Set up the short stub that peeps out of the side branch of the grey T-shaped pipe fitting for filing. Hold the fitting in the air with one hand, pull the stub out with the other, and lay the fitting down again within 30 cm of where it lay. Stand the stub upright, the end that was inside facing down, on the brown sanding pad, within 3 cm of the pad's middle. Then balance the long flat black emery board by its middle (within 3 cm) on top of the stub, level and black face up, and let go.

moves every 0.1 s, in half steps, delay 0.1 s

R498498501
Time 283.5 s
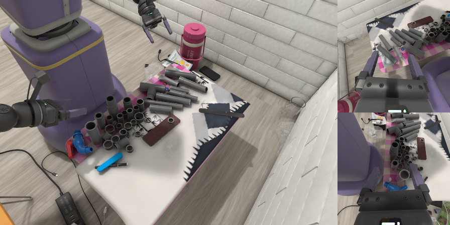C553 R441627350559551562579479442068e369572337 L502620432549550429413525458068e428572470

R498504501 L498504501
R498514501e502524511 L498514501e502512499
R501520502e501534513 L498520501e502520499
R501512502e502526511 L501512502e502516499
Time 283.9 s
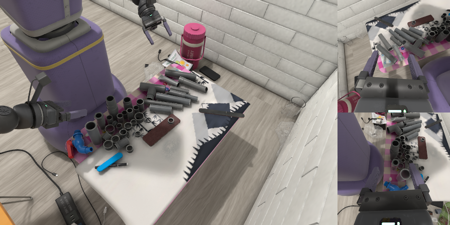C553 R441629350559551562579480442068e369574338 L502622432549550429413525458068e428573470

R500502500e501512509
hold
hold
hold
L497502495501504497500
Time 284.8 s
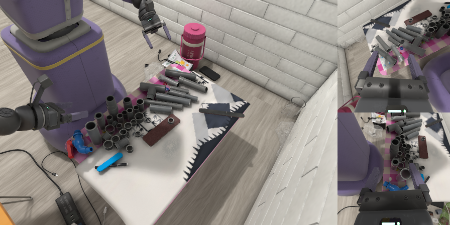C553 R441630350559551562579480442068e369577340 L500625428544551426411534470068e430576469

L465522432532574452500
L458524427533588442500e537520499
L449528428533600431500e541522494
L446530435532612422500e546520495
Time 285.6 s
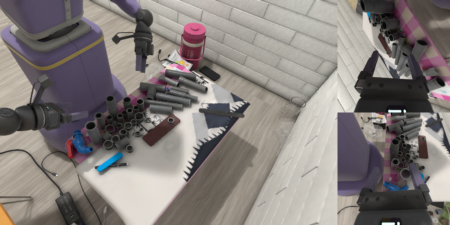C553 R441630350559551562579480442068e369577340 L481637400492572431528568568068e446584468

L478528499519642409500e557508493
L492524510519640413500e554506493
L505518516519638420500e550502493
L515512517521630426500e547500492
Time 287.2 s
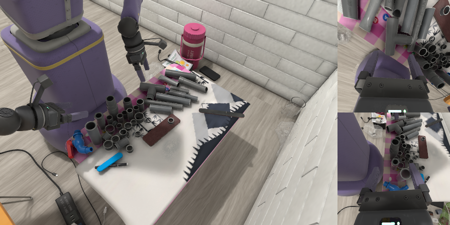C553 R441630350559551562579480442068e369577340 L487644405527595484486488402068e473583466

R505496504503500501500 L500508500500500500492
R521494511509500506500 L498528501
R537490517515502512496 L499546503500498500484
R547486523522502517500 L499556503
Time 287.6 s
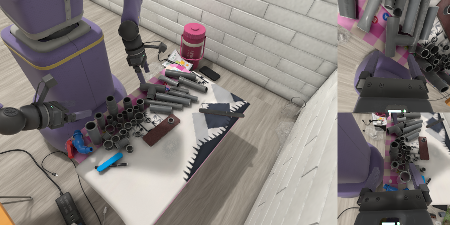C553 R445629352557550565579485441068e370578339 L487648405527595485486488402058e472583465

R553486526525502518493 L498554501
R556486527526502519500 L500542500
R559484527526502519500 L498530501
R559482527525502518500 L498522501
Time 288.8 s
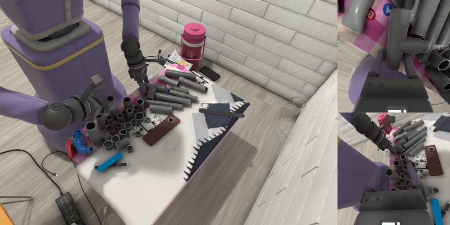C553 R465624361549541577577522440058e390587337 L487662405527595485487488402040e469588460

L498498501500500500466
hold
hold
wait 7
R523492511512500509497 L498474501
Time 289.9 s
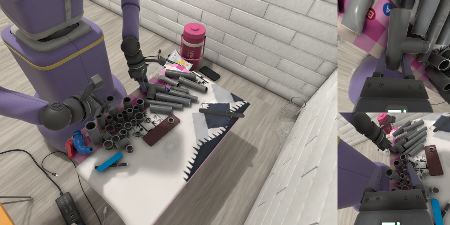C553 R465624361549541577577522440058e390587337 L487662405527595485487488402033e469588460

R550486524524502516500 L500450500
R561484526525502518500 L501434494493500500500
R558484526524502520496 L499424491485502502500
R558482526524502520500 L501432486476504503500
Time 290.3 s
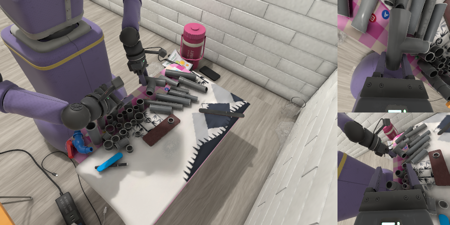C553 R476622366545533583573541445051e400590338 L487651404527594481487484402033e471585464

R557482524525504518500 L501448483472504503500
R548486520521504515500 L502458480470504504500
R535488516516502511500 L499462479470504504500
R518492510 L500464481469504503500
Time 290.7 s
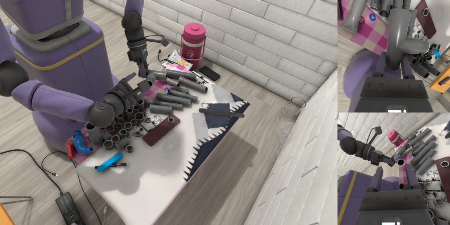C553 R487619371542524587565559452051e413591341 L487639400523589461485464408033e475578470

R505496504501502502497 L500466481469504503500
R498498501500500500497 L501472486474504504500
L500478488480502503500
L499488494
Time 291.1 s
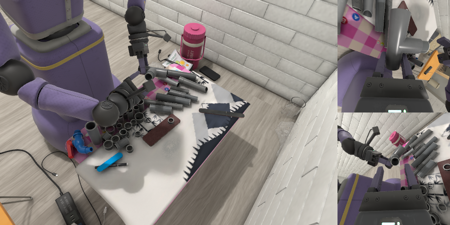C553 R489618372542522588564561454048e416591341 L488633397519580443484445418033e477572475

L499496498497500499500
hold
L498498501
hold
hold
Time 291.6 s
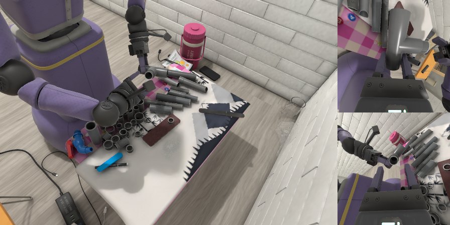C553 R489618371542522588564561454048e416591341 L488632396519578440484443420033e477571475

hold
hold
R497498499
hold
R497496499
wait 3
R503510524500502500500
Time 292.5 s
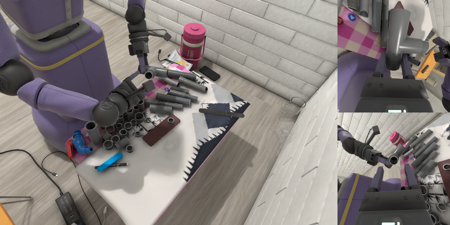C553 R489618371542522588564561454048e416591341 L488632396519578440484443420033e477571475

R510518548
R512520554502502499500
R509518546
R506514534
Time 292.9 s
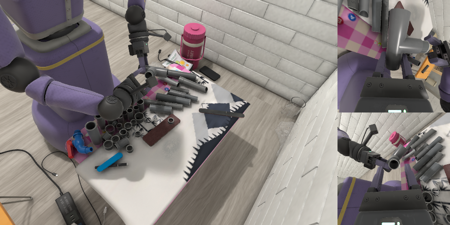C553 R491622379543522588564561453048e418592346 L488632396519578440484443420033e477571475

R504508521
R501504509
R499500503
hold
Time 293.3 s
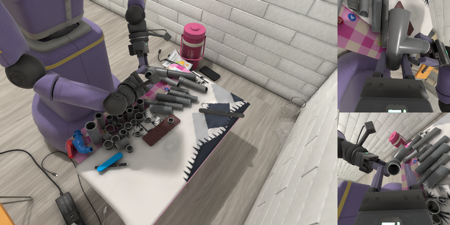C553 R492624385543522587564561453048e420593349 L488632396519578440484443420033e477571475

R497496499500500500460
R497498499500500500460
R498498501500500500460
R498498501500500500460
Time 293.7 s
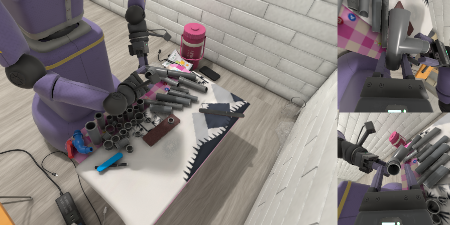C553 R492624385543522587564561453046e420593349 L488632396519578440484443420033e477571475

R497498499500500500469
hold
hold
hold
R497494495
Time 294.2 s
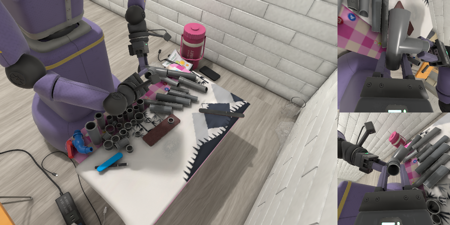C553 R492624385543522587563562453026e420593349 L488632396519578440484443420033e477571475

R494492487
R493488481
R492484472
R491480463
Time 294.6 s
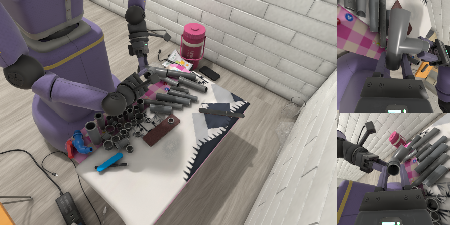C553 R492623383543522587563561453026e419593349 L488632395519578440483442420033e477572475

R491480466
R491480470
R493482474
R495490484
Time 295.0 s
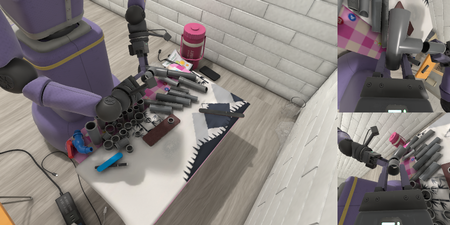C553 R490619375543522587563562453026e417592344 L488632396519578440484443420033e477571475

R498496497
hold
hold
R502504496492502502500 L499508506509500499500
R506508491483504506500 L498520513520498497500
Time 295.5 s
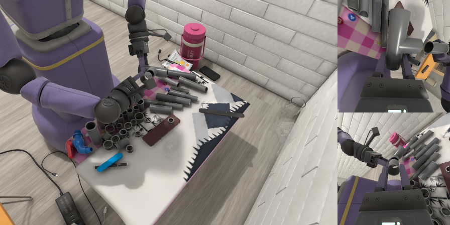C553 R490619374543523587563561453026e416591343 L488632396519579441484443419033e477571475

R511512487476506510500 L497528518527496495500
R513516483472508512500 L495534522534496494500e485532479
R512516481470508512500 L496538524536496494500e483536473
R512516481468508513500 L496540524537496496500
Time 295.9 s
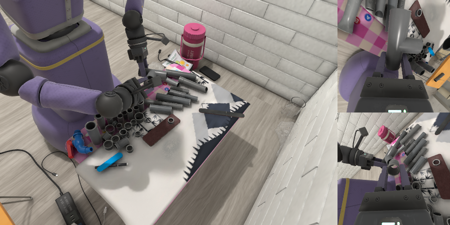C553 R493622371545542579556556438026e417590340 L487640400523589460484463408033e475576472

R514514480468510513500 L497552523535496495500
R514514480470510512500 L496566521530496496500
R512514481470508512500 L497570514518498496500
R512514481468508513500 L498564504
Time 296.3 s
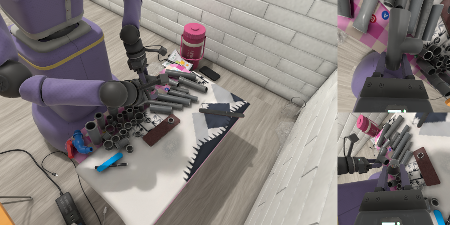C553 R496626366544564563546544423026e419588337 L487653405527595484486487402033e471584465

R512514481468508513500 L498544501
R514514480470508512500e529486494 L498522501
R512514478470508512500
R510514478470510512500 L500500500
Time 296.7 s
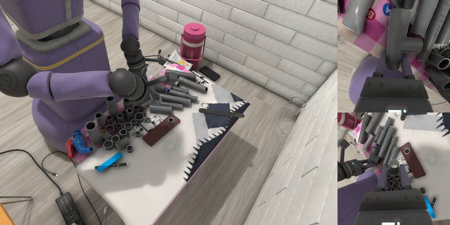C553 R500629362541581542538527411026e424585336 L487662405527595485486488402033e469588460

R511514479468510513500e529502524
R511518479469508514500e530510541
R511534479471508513500e529510548
R510550482473508510500e530508549 L498498501500500500518
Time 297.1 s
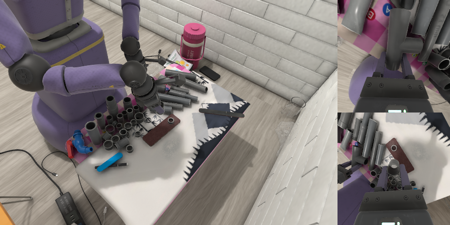C553 R503634357534592519529509405026e429585340 L487662405527595484486488402033e469588460

R504556491483504506500e522508547
R498554497e513506541
R496532500e508502525
R495510503
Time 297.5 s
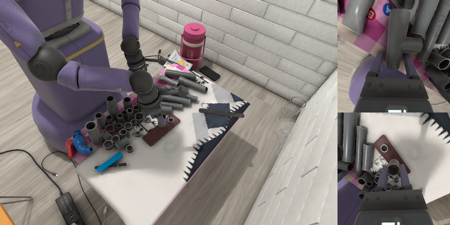C553 R504646354530595509527500404026e434587350 L487662405527595484486488402051e469588460

hold
hold
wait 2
R500512500 L499478498
R500528500502502499500e517496520 L500454500
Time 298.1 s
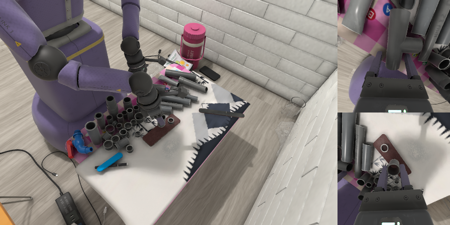C553 R503646355531595509527500404026e434587351 L487662405527595484486488402051e469588460

R501530502 L502436499
R499526503 L509430495501500497497
R497518499 L533446485500502493497
R497510499499500498516 L554468474503502489500
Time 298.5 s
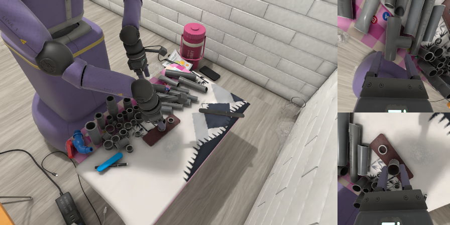C553 R504653355531595509526501403026e437586355 L488649405528595484486488402051e472584464

L556484473503502489500
L545494477501504490500
L525498487500502493500
L507498496
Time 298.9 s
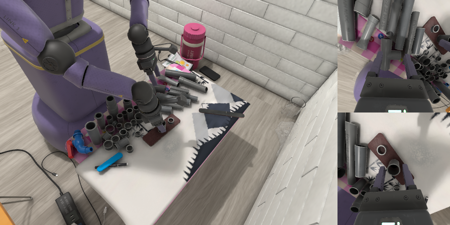C553 R504655355531595509526500403042e438586355 L499645399535593485483490402048e477585460

hold
L498498501
hold
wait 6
R497476502 L520498490500502496497
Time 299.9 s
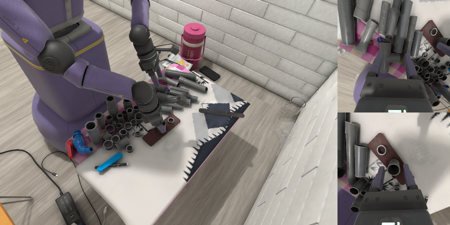C553 R504655355531595509526500403042e438586355 L500645399536592485483491402048e477585459

R497454502 L543498478501502490500
R487440498 L563498469502504487500
R474432492e463520501 L577496465502504485497
R452438483e451528516 L580494463501504483500
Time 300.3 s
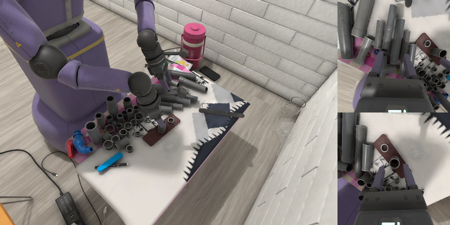C553 R502645355532594509526500403042e433588353 L511645393542590485480493402042e480586454

R432450474e442530519 L581494460500504481500
R422458468e438524505 L581494460500504481500
R419462467 L582494462501506483496
R419462467 L582496462501506483500
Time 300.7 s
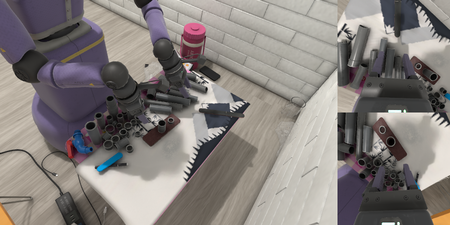C553 R488634349532594509526500403042e420595356 L530645385553584484476496403038e486587444

R421462471 L574502464501504483500
R433466475 L546520476502502487500
R448474480 L520534490
R470486490 L503524498
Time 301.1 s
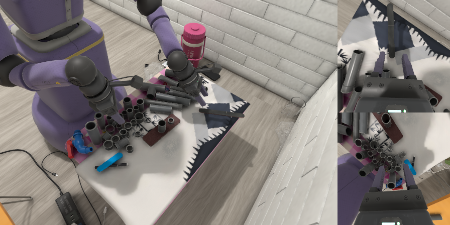C553 R473626342532594509526500403042e406596353 L543648378560578484474500403038e490587431

L498506501
hold
hold
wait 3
R499502498 L497498502
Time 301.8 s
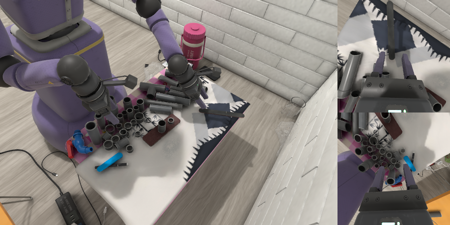C553 R470625342531595509526500403042e403596353 L544651378560578484474500403038e489587428

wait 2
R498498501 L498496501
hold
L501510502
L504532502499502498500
